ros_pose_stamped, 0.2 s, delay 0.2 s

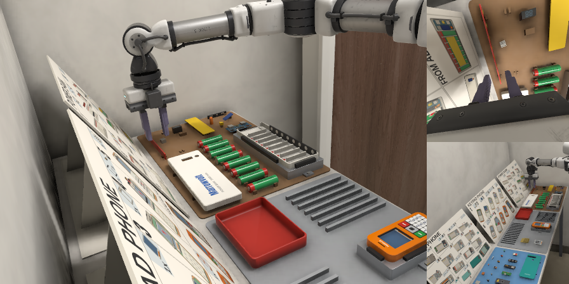R 828 -266 57, -1 0 -100, -91 -42 1, 32. Base. Camera 670 556 405, 3 -90 -43, -99 2 -10
pose: {position: {x: 0.8277, y: -0.2664, z: 0.0571}, orientation: {x: 0.841, y: -0.541, z: -0.007, w: 0.002}}
gripper: {position: 0.0320}
base: {forward: 0.0000, left: 0.0000, turn_left: 0.000}

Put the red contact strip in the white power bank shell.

pose: {position: {x: 0.8284, y: -0.2671, z: 0.0532}, orientation: {x: 0.841, y: -0.541, z: -0.004, w: 0.002}}
base: {forward: 0.0000, left: 0.0001, turn_left: 0.000}
